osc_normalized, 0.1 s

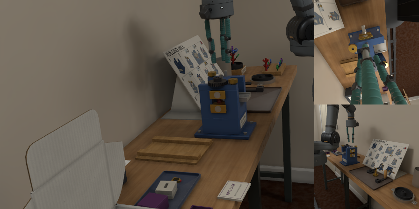R 447 67 248, 0 0 -100, -87 -49 0, 38. Base. Camera 82 1393 511, 41 -87 -28, -91 -39 -12

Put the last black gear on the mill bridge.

[0.008, -0.130, -0.062, 0.000, 0.000, 0.000, 0.40, 0.000, 0.000, 0.000]
